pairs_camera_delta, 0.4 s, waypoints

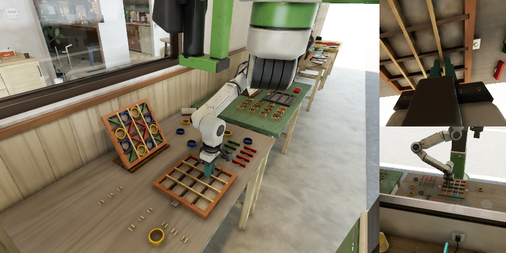R 83 195 886, -2 86 51, 59 -40 70, 15. Base. Camera 650, 2 -86 -51

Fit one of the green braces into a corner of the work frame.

position x=+5 y=-26 z=-6 rotation rx=+0.0 ry=+9.7 rz=+5.9 grip=+5
